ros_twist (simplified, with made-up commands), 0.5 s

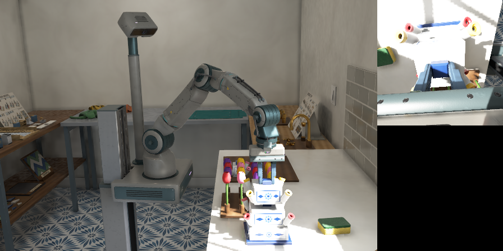R 528 -352 1116, 0 0 -100, -99 -12 0, 30. Base. Camera 520 -1629 1608, -19 96 -23, 98 18 -4

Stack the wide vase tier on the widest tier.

twist: {linear: {x: 0.000, y: 0.000, z: -0.020}, angular: {x: 0.00, y: 0.00, z: 0.00}}
gripper: {position: 0.019}
cmd_vel: {linear: {x: 0.000, y: 0.000}, angular: {z: 0.000}}
